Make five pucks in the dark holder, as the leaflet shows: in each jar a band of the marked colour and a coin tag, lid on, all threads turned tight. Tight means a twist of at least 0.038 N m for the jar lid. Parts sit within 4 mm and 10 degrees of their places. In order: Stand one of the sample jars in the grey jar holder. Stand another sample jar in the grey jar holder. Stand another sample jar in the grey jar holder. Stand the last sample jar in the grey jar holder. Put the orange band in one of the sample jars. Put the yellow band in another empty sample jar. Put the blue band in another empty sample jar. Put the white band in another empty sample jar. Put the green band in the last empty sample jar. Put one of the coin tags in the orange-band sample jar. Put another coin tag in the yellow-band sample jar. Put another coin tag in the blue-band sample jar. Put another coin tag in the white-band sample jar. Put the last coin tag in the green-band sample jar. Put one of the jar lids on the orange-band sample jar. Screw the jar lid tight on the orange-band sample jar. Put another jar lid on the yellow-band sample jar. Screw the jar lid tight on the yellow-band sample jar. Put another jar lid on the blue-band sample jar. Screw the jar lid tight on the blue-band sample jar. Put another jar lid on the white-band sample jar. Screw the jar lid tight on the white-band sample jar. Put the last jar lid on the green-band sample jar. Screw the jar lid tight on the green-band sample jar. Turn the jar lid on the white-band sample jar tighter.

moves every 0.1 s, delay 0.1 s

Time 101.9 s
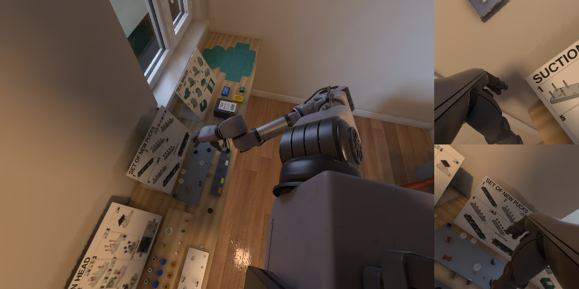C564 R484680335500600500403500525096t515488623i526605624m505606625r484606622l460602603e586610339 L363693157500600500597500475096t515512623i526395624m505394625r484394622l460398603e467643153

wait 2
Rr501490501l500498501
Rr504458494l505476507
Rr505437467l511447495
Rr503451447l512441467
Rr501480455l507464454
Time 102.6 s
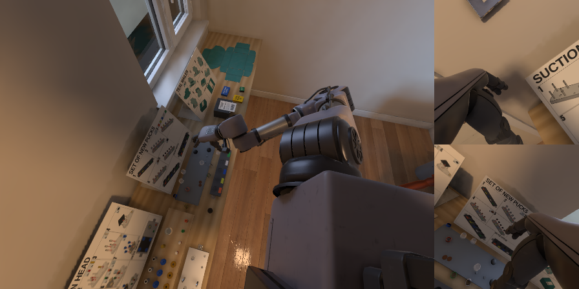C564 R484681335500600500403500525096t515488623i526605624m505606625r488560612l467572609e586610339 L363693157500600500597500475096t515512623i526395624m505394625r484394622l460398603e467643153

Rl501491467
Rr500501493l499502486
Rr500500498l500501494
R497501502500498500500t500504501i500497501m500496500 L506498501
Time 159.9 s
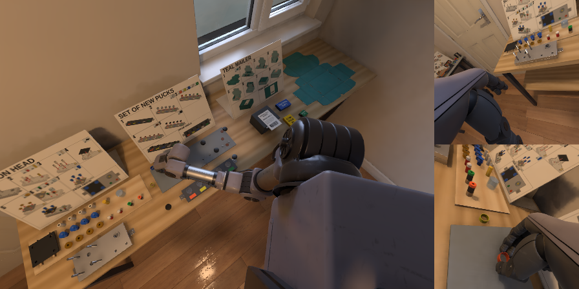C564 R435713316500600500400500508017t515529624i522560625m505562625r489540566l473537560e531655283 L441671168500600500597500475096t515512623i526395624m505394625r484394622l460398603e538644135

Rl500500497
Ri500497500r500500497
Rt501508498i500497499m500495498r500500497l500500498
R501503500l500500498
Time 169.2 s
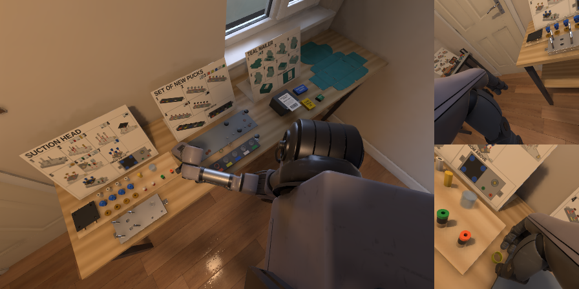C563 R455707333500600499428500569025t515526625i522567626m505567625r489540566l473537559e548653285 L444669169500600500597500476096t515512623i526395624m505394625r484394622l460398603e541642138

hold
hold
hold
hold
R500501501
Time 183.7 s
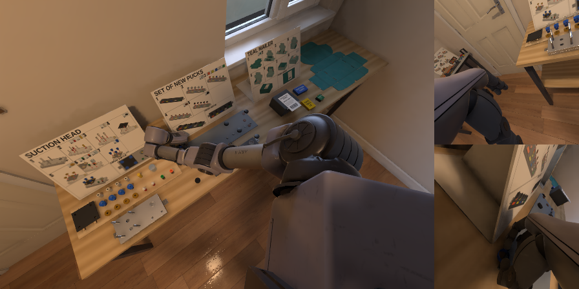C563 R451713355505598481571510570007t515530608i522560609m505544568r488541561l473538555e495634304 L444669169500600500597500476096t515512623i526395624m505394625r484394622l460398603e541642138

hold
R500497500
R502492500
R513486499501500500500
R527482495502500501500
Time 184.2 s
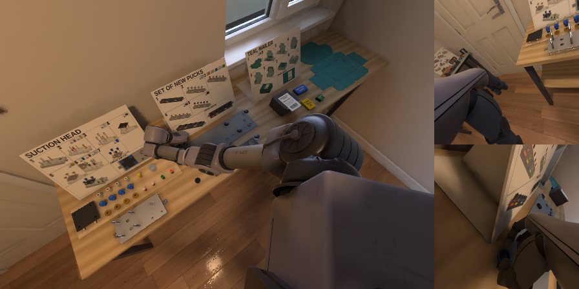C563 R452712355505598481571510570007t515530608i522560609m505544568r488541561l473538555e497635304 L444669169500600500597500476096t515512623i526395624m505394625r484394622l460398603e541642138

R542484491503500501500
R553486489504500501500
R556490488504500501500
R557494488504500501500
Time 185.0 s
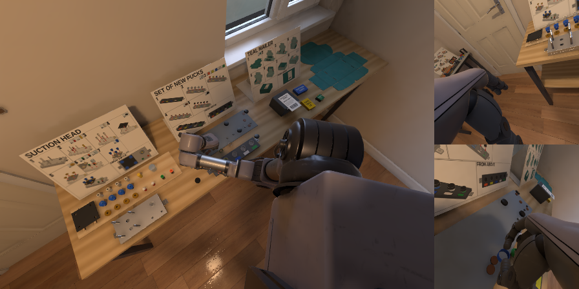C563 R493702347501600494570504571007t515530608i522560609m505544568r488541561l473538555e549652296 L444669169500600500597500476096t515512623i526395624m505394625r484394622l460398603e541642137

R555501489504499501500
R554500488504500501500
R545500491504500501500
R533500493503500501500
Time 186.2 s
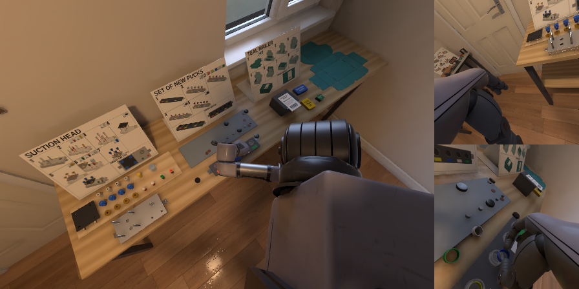C563 R525706341501600495570503571007t515530608i522560609m505544568r488541561l473538555e582643295 L444669169500600500597500476096t515512623i526395624m505394625r484394622l460398603e541642138

R499504500
R498502501501500501500
R499502501505500505500
R502503499509500509500
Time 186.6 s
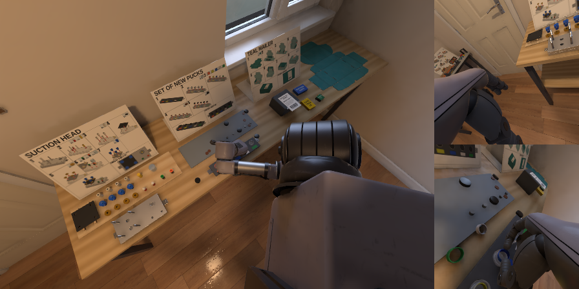C563 R525708342501600494570504571007t515530608i522560609m505544568r488541561l473538555e581644296 L444669170500600500597500476096t515512623i526395624m505394625r484394622l460398603e541642138

R504504497511500511500
R503503497511500511500t501502500i500498499
R501502498507500507500t500501500i500499500
Rt500499500i500501500
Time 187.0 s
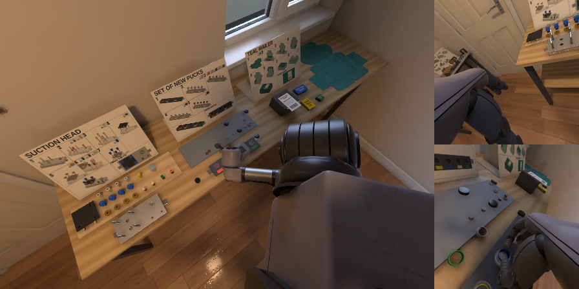C563 R525710342486599509570504572007t515530608i522560609m505544568r488541561l473538555e587642289 L444669169500600500597500476096t515512623i526395624m505394625r484394622l460398603e541642138

hold
Rt500498500i500502500
Rt500496500i500505500m500500503r500499502l500500502
Rt500498500m500500504r500499504l500499503
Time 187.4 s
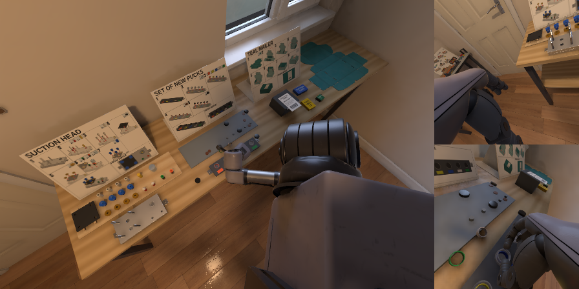C563 R525710342484598511570503572008t515529608i522561609m505544568r488541561l473538555e588641287 L444669169500600500597500476096t515512623i526395624m505394625r484394622l460398603e541642138

Ri500504500m500500504l500499503
Rm500500503r500500503l500500502
hold
Rl500500501
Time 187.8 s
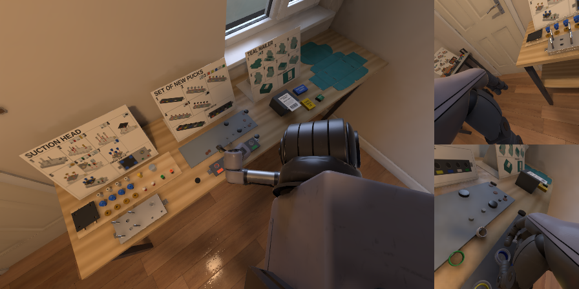C563 R525710342484598511570503572013t515527608i523566609m505544573r489540566l473538559e588641287 L444669169500600500597500476096t515512623i526395624m505394625r484394622l460398603e541642138

Rm500500501
hold
R500499500
R501494499
R501491501500501500500
R496493512500505499500
R491499525501509499500
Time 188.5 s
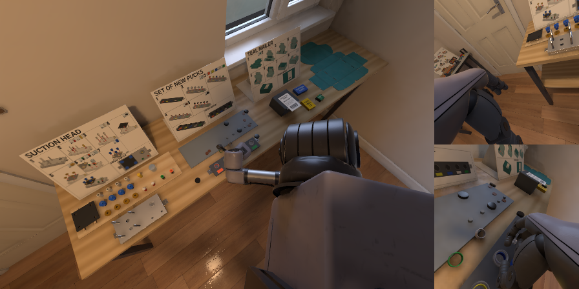C563 R525708342484598511570504571013t515527608i523566609m505544574r489540566l473538559e588641288 L444669169500600500597500476096t515512623i526395624m505394625r484394622l460398603e541642138

R487505530501511499500
R489509528501511498500
R493506516
R498502506500502499500
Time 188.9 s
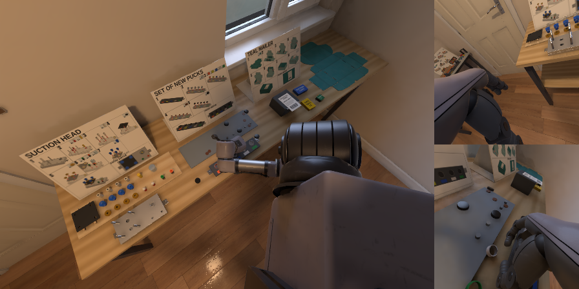C563 R521709353488598514580501560013t515527608i523566609m505544574r489540566l473538559e579644299 L444669170500600500597500476096t515512623i526395624m505394625r484394622l460398603e541642138

R501500500500501500500
hold
R500500500500501500500
R500501504496509501500
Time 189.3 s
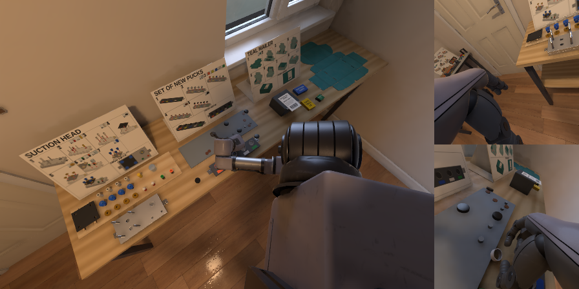C563 R521710355489598514581501558013t515527608i523566609m505544574r489540566l473538559e578644301 L444669169500600500597500476096t515512623i526395624m505394625r484394622l460398603e541642138

R500501508493516502500
R499501508495511501500
R499504503
R500508499
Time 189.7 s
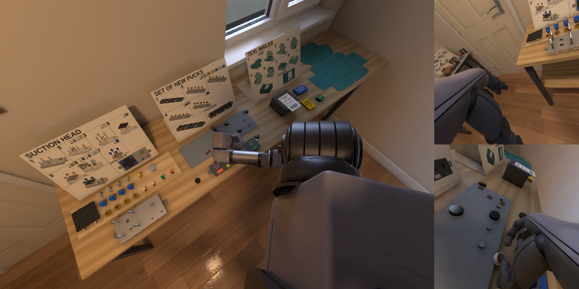C563 R520710357489599510589506545013t515527608i523566609m505544574r489540566l473538559e575643307 L444669170500600500597500476096t515512623i526395624m505394625r484394622l460398603e541642138

R499508500
R499506501500501500500
Rt501501500i500498500
R500501500500500500500t500505500i499495500
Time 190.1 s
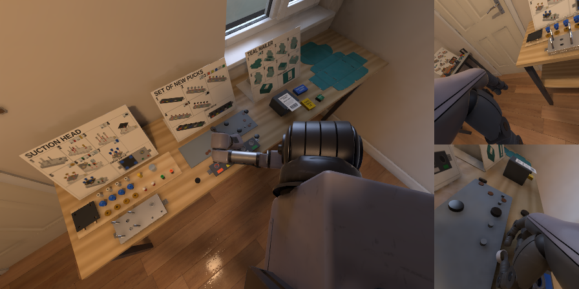C563 R520713357489599509590506544013t515527608i523566609m505544574r489540566l473538559e573644306 L444669169500600500597500476096t515512623i526395624m505394625r484394622l460398603e541642138

hold
Ri500495500
Ri499495500
Rt501498499i500499499
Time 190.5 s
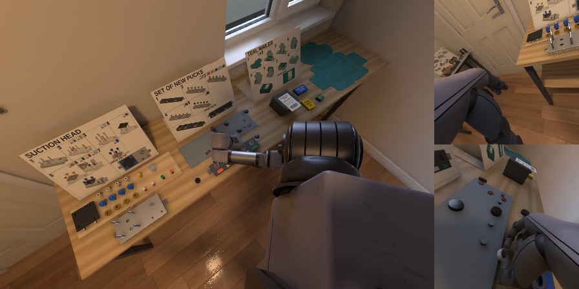C563 R520714357489599509590506544007t515531608i522562610m505544574r489540566l473538559e573644306 L444669169500600500597500476096t515512623i526395624m505394625r484394622l460398603e541642138

R500501500t501500499i500499499m500500497r500500498l500500498
Rt501503499i500497499r500500497
Rm500500497r500500497l500500497
Rm500500497r500500497
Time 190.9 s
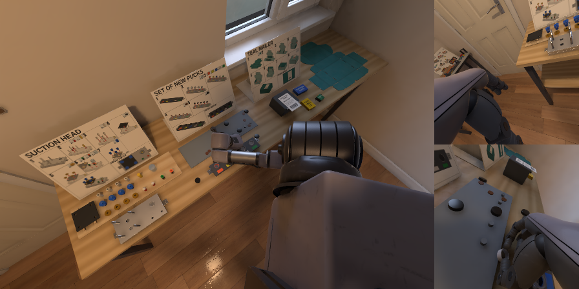C563 R520714357489599509590506544007t515530608i522560609m505544572r489540564l473538558e573644306 L444669169500600500597500476096t515512623i526395624m505394625r484394622l460398603e541642138

Rm500500497l500501498
hold
Rr500501499
R500500500
R500497500
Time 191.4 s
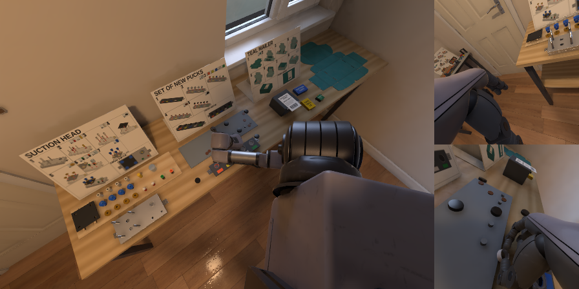C563 R520714357489599509590506544007t515530608i522560610m505544568r489541561l473539555e573644306 L444669169500600500597500476096t515512623i526395624m505394625r484394622l460398603e541642138

R501492499500499499500
R505484498499494495500
R509479497497487490500
R512480495495480485500
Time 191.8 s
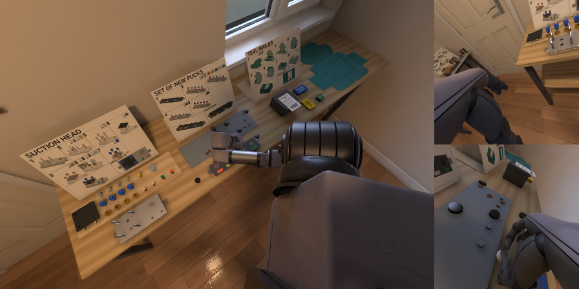C563 R521710357492599508588503548007t515530608i522560610m505544568r488541561l473539555e575643307 L444669169500600500597500476096t515512623i526395624m505394625r484394622l460398603e541642138

R515485493493476481500
R516491492490474480500
R517495493488474481500
R518498493486474482500
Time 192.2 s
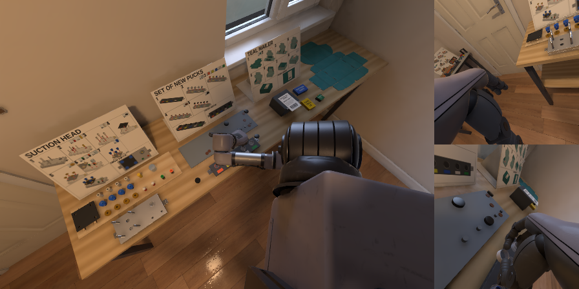C563 R529703354517598499565489576007t515530608i522560610m505544568r488541561l473539555e579643305 L444669169500600500597500476096t515512623i526395624m505394625r484394622l460398603e541642138

R517500493485476483500
R514502494486481486500
R510501496489486490500
R505500498494492495500
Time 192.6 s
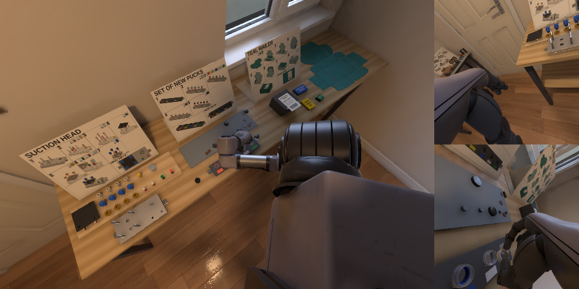C563 R537702350544589489532496595007t515530608i522560610m505544568r488541561l473539555e583641303 L444669169500600500597500476096t515512623i526395624m505394625r484394622l460398603e541642138

hold
R500500500
hold
R500501501
R498507502503499504500
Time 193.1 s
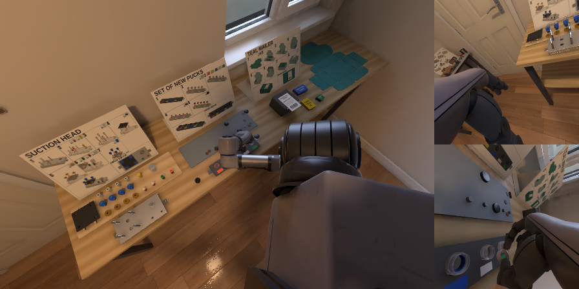C563 R539702350548587488525500597007t515530608i522560610m505544568r488541561l473539555e584640304 L444669169500600500597500476096t515512623i526395624m505394625r484394622l460398603e541642138

R496513502506498506500
R498512501505499504500
R498508501
R498504502
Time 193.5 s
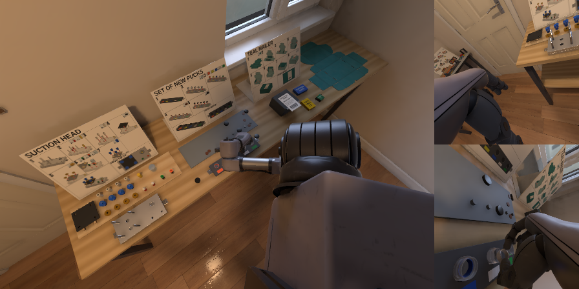C563 R537706351544590494523496597007t515530608i522560610m505544568r488541561l473539555e584641301 L444669169500600500597500476096t515512623i526395624m505394625r484394622l460398603e541642138

R498502501501499502500
R500502500502499507500
R503502499503500513500
R504502499504500515500
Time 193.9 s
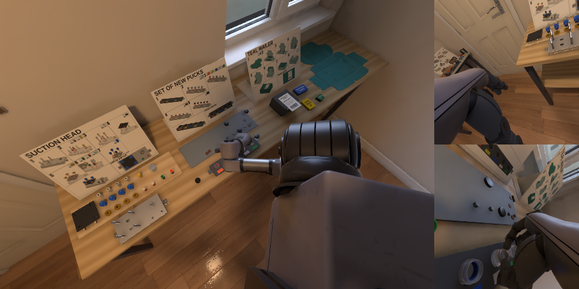C563 R536708351539592496523495597007t515530608i522560610m505544568r488541561l473539555e585641300 L444669169500600500597500476096t515512623i526395624m505394625r484394622l460398603e541642138

R504503499504500514500t500502499i500498499
R502502499502500509500t500501500i500499500
Rt500499500i500501500
hold
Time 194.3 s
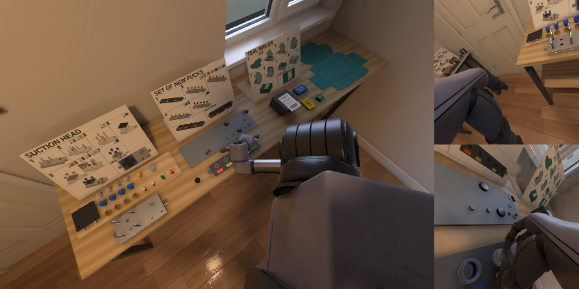C563 R537709351521598500524495597007t515530608i522560610m505544568r488541561l473539555e594635300 L444669169500600500597500476096t515512623i526395624m505394625r484394622l460398603e541642138

Rt500498500i500502500
Rt500496500i500506500m500500503r500499502l500499502
Rt500497500m500500504r500499504l500499503
Rt500499500m500500504r500499504l500499503
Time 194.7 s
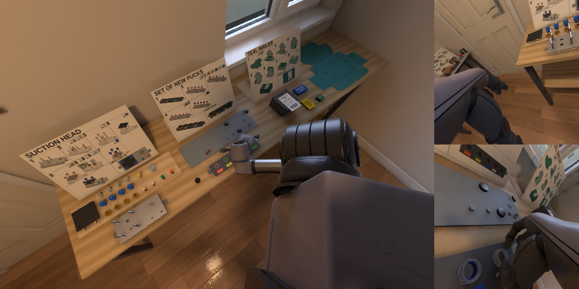C563 R537709351521598500524495597010t515528608i522563610m505544569r488541561l473538556e594635300 L444669169500600500597500476096t515512623i526395624m505394625r484394622l460398603e541642138

Rm500500503r500500503l500500502
hold
Rr500500501l500500501
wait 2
R500493500
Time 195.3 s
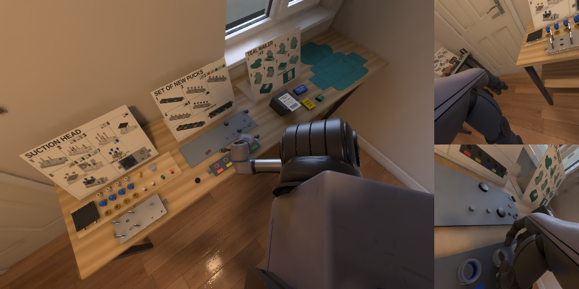C563 R537709351521598500524495597013t515527608i523566610m505544574r489540566l473538559e594635300 L444669169500600500597500476096t515512623i526395624m505394625r484394622l460398603e541642138

R500485500
R500482500
R501485500
R500491500
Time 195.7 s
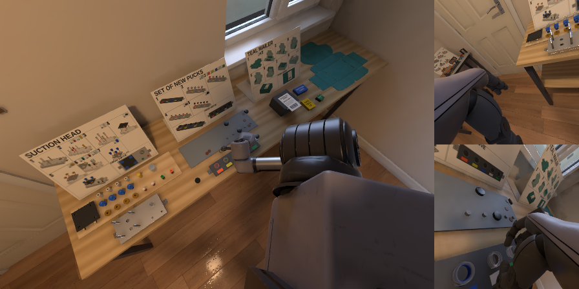C563 R537704351521598500524495597013t515527608i523566610m505544574r489540566l473537559e596633303 L444669170500600500597500476096t515512623i526395624m505394625r484394622l460398603e541642138

hold
hold
hold
B499499500
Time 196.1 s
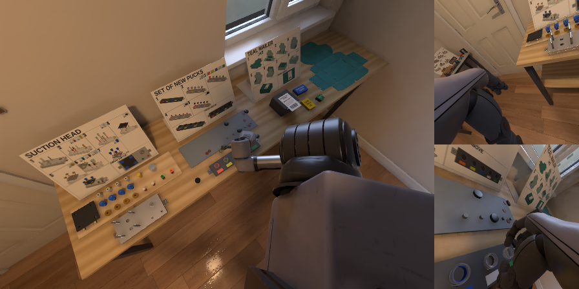C563 R537701351521598500524495597013t515527608i523566610m505544574r489540566l473537559e597632304 L444669169500600500597500476096t515512623i526395624m505394625r484394622l460398603e541642138

B492499500
B480498500
B467497500
B455496500
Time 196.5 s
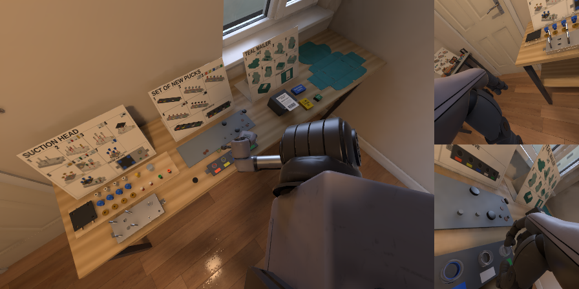C563 R538701350521598500525495597013t515527608i523566610m505544574r489540566l473537559e596632303 L443668170500600500597500475096t515512623i526395624m505394625r484394622l460398603e539642137

B446495500
B442495500
B441495500
B443495500
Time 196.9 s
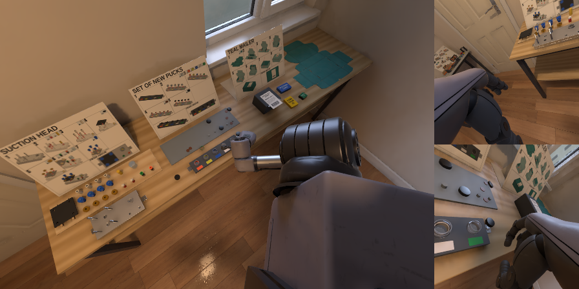C564 R539703349521598500525495597013t515527608i523566610m505544574r489540566l473537559e595634302 L444670168500600500597500475096t515512623i526395624m505394625r484394622l460398603e538643136

B449495500
B459496500
B472497500
B485499500
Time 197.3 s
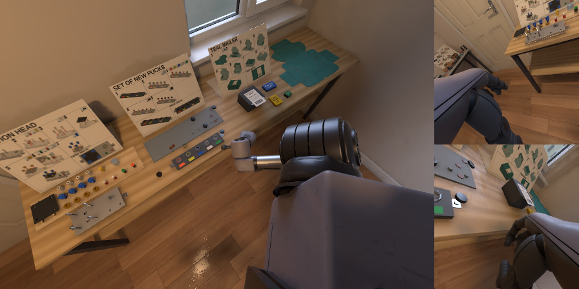C563 R539701352521598500524495597013t515527608i523566610m505544574r489540566l473537559e596631305 L445668171500600500597500475096t515512623i526395624m505394625r484394622l460398603e540641139

hold
hold
hold
hold
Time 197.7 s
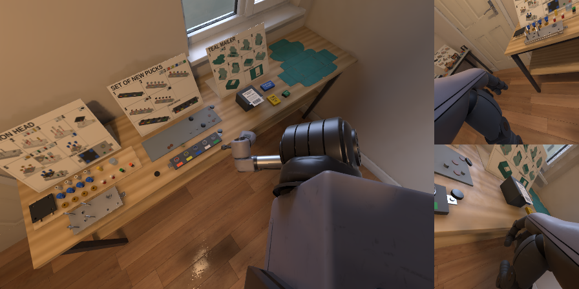C564 R537706349521598500525495597013t515527608i523566610m505544574r489540566l473537559e597636302 L443673168500600500597500475096t515512623i526395624m505394625r484394622l460398603e540646136

hold
hold
hold
R489500501499491501500
R477500501498480503500
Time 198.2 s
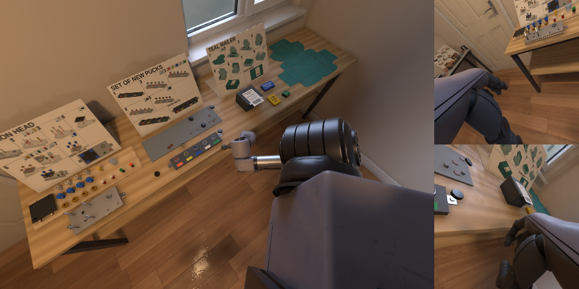C564 R537706349521598500525495597013t515527608i523566610m505544574r489540566l473537559e597636301 L443673168500600500597500475096t515512623i526395624m505394625r484394622l460398603e540646136

R466500502498471504500
R459500503498465505500
R453499503499461505500
R454499503500460505500
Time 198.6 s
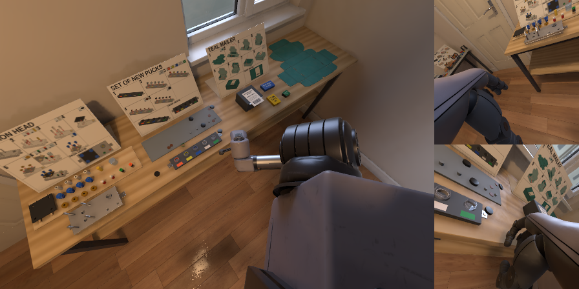C564 R523706350515599504484498599013t515527608i523566610m505544574r489540566l473537559e596636302 L443673168500600500597500475096t515512623i526395624m505394625r484394622l460398603e540646136

R455500503500460505500
R454500503501460504500
R454499503503460503500
R454499503504460502500
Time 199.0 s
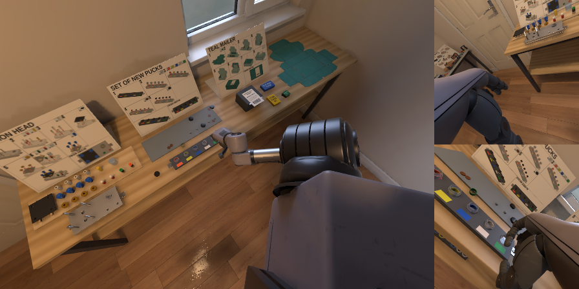C564 R502706352505599511431496572013t515527608i523566610m505544574r489540566l473537559e593636309 L443673168500600500597500475096t515512623i526395624m505394625r484394622l460398603e540646136

R454499503504460502500
R454499503505461501500
R454501504506461500500
R454503504507462500500
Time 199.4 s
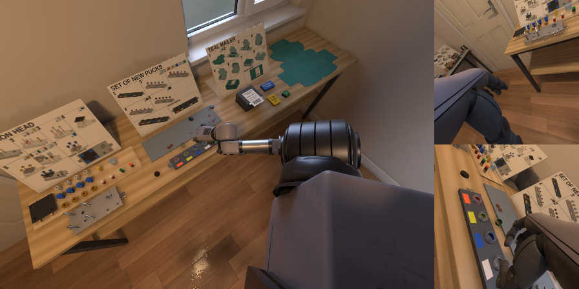C564 R482706353495598518402491519013t515527608i523566610m505544574r489540566l473537559e583639317 L443673168500600500597500475096t515512623i526395624m505394625r484394622l460398603e540646136

R454506503508461499500
R454509503509461498500
R461513502507468498500
R471516501505476498500
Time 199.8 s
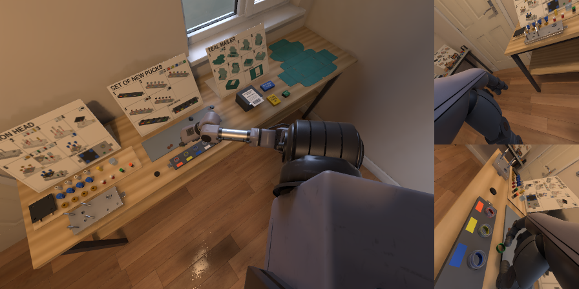C564 R462709355485596524408495462013t515527608i523566610m505544574r489540566l473537559e562644323 L443673168500600500597500475096t515512623i526395624m505394625r484394622l460398603e540646136

R485511499503487499500
R495503499501496500500
hold
hold
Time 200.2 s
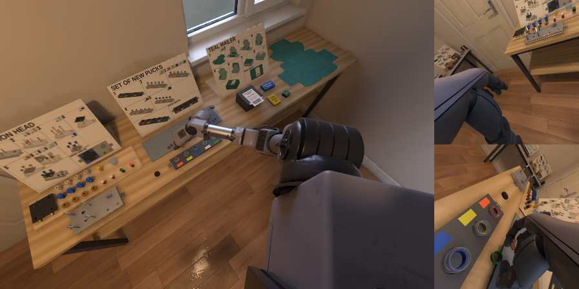C564 R454713355481595525419499442013t515527608i523566610m505544574r489540566l473537559e550646322 L443673168500600500597500475096t515512623i526395624m505394625r484394622l460398603e540646136

hold
hold
R500500500
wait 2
R499504497
R499507496501500499500
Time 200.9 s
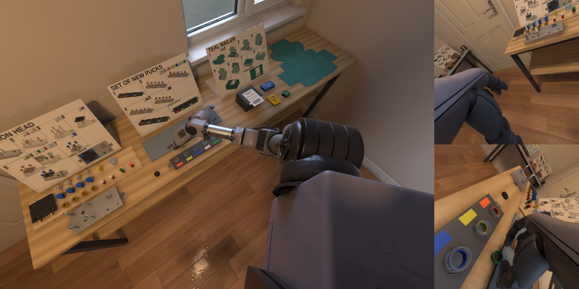C564 R454713355481595525418499442013t515527608i523566610m505544574r489540566l473537559e550646322 L443673168500600500597500475096t515512623i526395624m505394625r484394622l460398603e540646136

R498509498
R498509500
R499506502
R499503501
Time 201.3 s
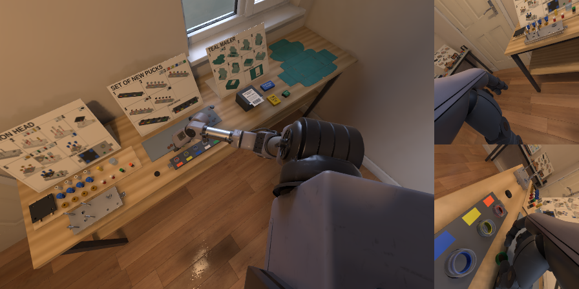C564 R453717354482595526418500442013t515527608i523566610m505544574r489540566l473537559e547648320 L443673168500600500597500475096t515512623i526395624m505394625r484394622l460398603e540646136

hold
hold
Rt500502500i500498500
Rt500505500i499495500
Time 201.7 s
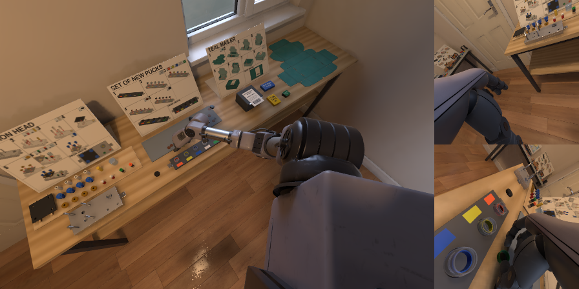C564 R453718354481595526418500442013t515527608i523566610m505544574r489540566l473537559e547648320 L443673168500600500597500475096t515512623i526395624m505394625r484394622l460398603e540646136

Ri499495500
Ri499494500
Ri499494500
Rt501499499i500498498
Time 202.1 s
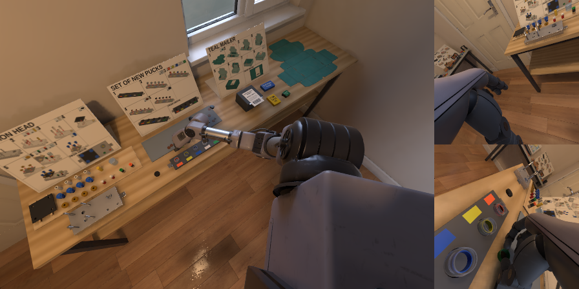C564 R453718354481595526418500442006t515530609i522561611m505544574r489540566l473537559e547648320 L443673168500600500597500475096t515512623i526395624m505394625r484394622l460398603e540646136

R501501501t501501499m500500498r500500498l500500498
Rt501504498i500497498m500500497r500500497
Rm500500497r500500497l500500497
Rm500500497r500500497
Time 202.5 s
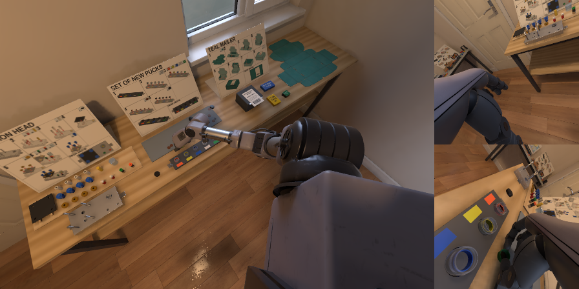C564 R453718355481595526418500442007t515530608i522560609m505544572r489540563l473538558e547648320 L443673168500600500597500475096t515512623i526395624m505394625r484394622l460398603e540646136

Rt500503499r500501498l500501498
Rm500500498
hold
R500500500
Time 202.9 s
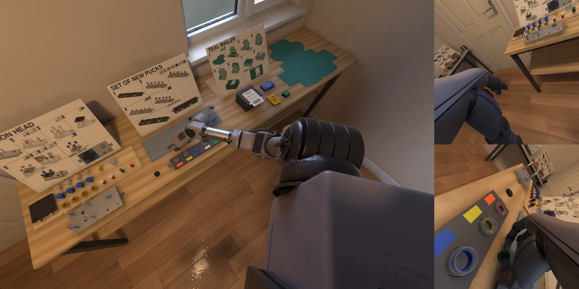C564 R453718355481595526418500442007t515530608i522560610m505544569r488541561l473538555e547648320 L443673168500600500597500475096t515512623i526395624m505394625r484394622l460398603e540646136

R500497499
R503492499499501500500
R512485503498507500500
R523480508497516500500
